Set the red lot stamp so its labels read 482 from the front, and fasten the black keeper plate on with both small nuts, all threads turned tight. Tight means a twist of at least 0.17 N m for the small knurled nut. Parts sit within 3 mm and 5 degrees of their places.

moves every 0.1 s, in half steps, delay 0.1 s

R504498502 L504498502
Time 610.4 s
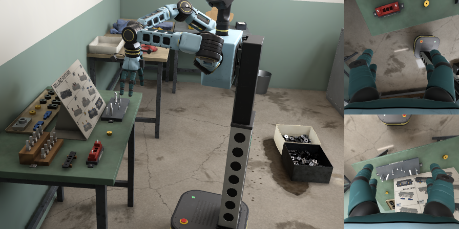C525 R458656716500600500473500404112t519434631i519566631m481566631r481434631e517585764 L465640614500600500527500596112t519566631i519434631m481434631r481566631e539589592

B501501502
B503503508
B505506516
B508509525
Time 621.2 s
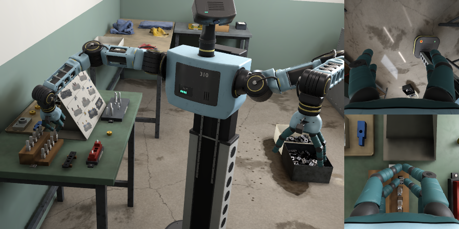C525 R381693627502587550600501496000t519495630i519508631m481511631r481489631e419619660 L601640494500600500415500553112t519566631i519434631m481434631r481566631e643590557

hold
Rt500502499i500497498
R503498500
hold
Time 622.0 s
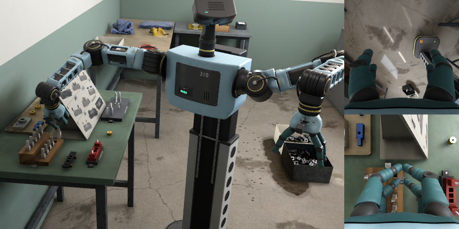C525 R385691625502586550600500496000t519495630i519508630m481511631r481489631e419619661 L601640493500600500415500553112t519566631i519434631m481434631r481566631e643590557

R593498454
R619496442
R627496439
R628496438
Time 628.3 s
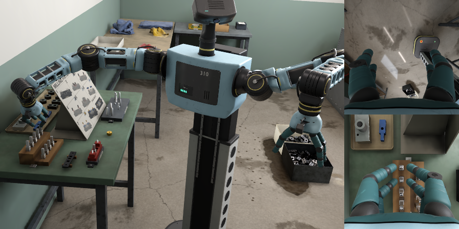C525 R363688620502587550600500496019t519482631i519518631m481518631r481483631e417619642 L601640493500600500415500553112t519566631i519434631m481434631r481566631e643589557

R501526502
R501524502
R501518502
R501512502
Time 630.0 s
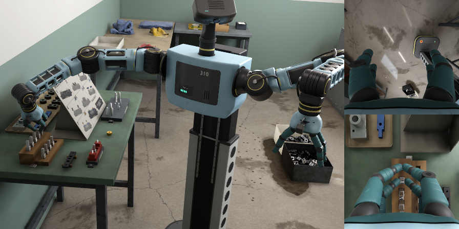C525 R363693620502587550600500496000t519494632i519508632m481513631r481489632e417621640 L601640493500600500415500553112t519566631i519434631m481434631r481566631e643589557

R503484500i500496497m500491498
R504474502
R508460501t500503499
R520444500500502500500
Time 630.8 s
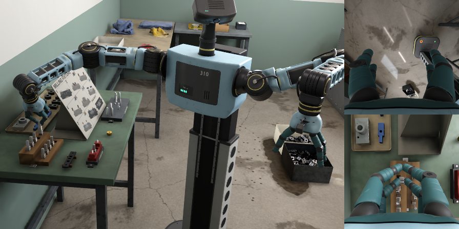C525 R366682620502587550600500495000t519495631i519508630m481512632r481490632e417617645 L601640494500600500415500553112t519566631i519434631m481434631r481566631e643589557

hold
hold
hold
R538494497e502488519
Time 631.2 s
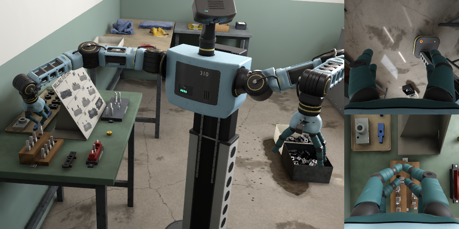C525 R366683619503587550600500495000t519495631i519508630m481512632r481490632e417617645 L601640493500600500415500553112t519566631i519434631m481434631r481566631e643589557

R574490489t500502499
R609490482
R623494480i500497499
R627496479
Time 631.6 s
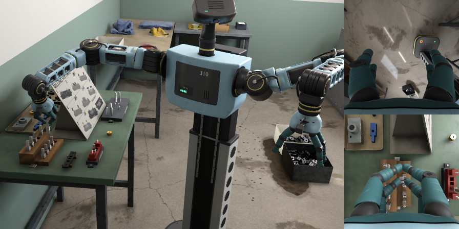C525 R380681617502587550600501495000t519495631i519508630m481512632r481490632e418616653 L601640494500600500415500553112t519566631i519434631m481434631r481566631e643589557

R627498479
R627498479
R627500479
R627498479
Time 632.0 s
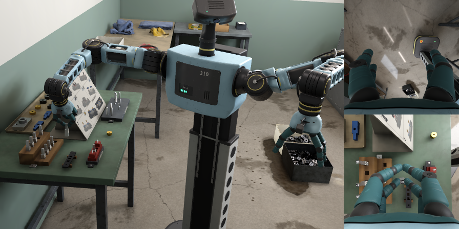C525 R402681613501587550600501496000t519495631i519508631m481512632r481490632e419617658 L601640493500600500415500553112t519566631i519434631m481434631r481566631e643589557

R625500480
R617506482e497494480
R602518485
R573540490
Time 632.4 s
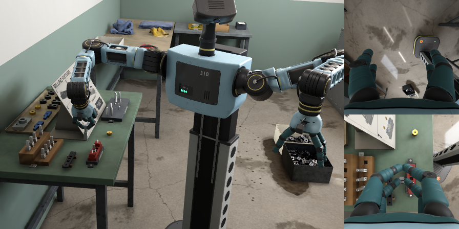C525 R423683609502586550600501495000t519495631i519508631m481512632r481490632e418616656 L601640493500600500415500553112t519566631i519434631m481434631r481566631e643589557

R544560495
R522560499499500498500
R508548501
R504528502
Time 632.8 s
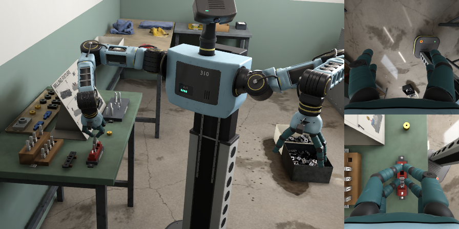C525 R427692608502586550600500495000t519495631i519508631m481512632r481490632e417618652 L601640493500600500415500553112t519566631i519434631m481434631r481566631e643589557

R501512502
hold
hold
hold
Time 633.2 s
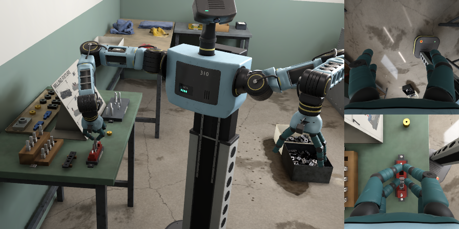C525 R427694608502587550600500495000t519495631i519508631m481512632r481490632e417618652 L601640493500600500415500553112t519566631i519434631m481434631r481566631e643589557

hold
R498502501499500496500
R496506501498502494500
R496510501498502494500
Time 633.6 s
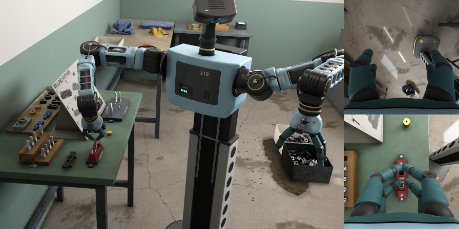C525 R427694608504587550600498495000t519495631i519508631m481512632r481490632e417619652 L601640493500600500415500553112t519566631i519434631m481434631r481566631e643589557

R498512501
R500516503
R501520502
R501520502
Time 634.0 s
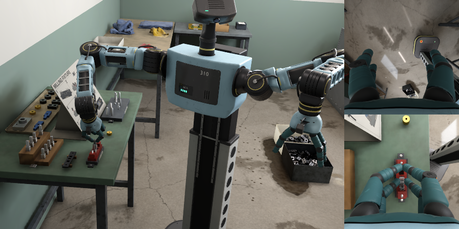C525 R427697608505587549600497495000t519495631i519508631m481512632r481490632e417619651 L601640493500600500415500553112t519566631i519434631m481434631r481566631e643589557

R501516502500500500500
R501510502
R500504503
hold
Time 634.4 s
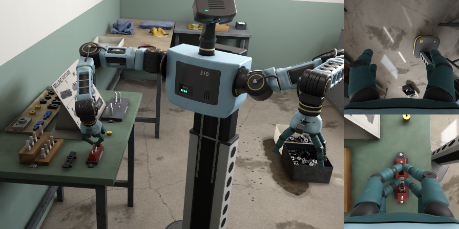C525 R427699608505587549600497495000t519495631i519508631m481512632r481490632e417620650 L601640493500600500415500553112t519566631i519434631m481434631r481566631e643589557

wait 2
Rt500501499
Rt500498500i500500499m500496498r500504498
Rt500491500i500506500m500501499r500497499
Rt500488500i500510500m500505499r500493499
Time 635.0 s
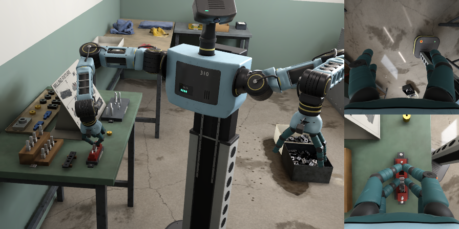C525 R427699608505587549600497495000t519492631i519509630m481512632r481489632e417620650 L601640493500600500415500553112t519566631i519434631m481434631r481566631e643589557

Rt500489500i500509501m500506499r500493499
Rr500494500
Rt500498500r500497500
Ri500501500m500501500
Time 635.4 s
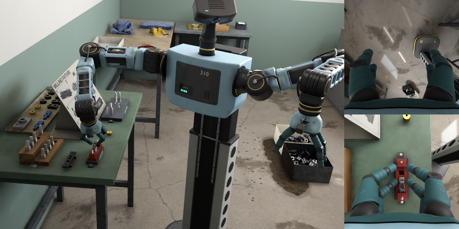C525 R427699608505587549600497495020t519482631i519518631m481518631r481482631e417620650 L601640493500600500415500553112t519566631i519434631m481434631r481566631e643589557

R501496502
R500482503
R494464502
R478448501
R457444503
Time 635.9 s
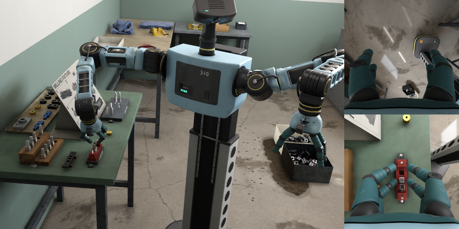C525 R426696608505587549600497495020t519482631i519518631m481518631r481482631e418619652 L601640493500600500415500553112t519566631i519434631m481434631r481566631e643589557

R426458506501500502500
R402476507
R383492508e500492490
R378498508500498503500
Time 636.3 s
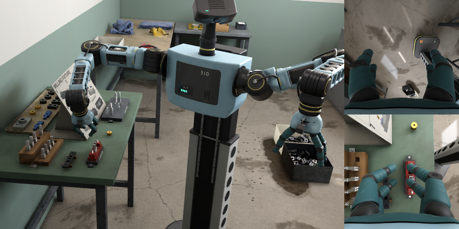C525 R413689609505587549600497494020t519482631i519518631m481518631r481482631e418618654 L601640493500600500415500553112t519566631i519434631m481434631r481566631e643589557

R373500508501498504500
R375500507
R378506508501498504500
R389512506
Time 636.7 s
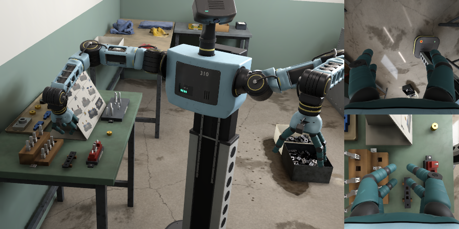C525 R392689610505587550600498495020t519482631i519518631m481518631r481482631e417617649 L601640493500600500415500553112t519566631i519434631m481434631r481566631e643589557

R416528506
R445540504499498506500
R472534503
R490520503
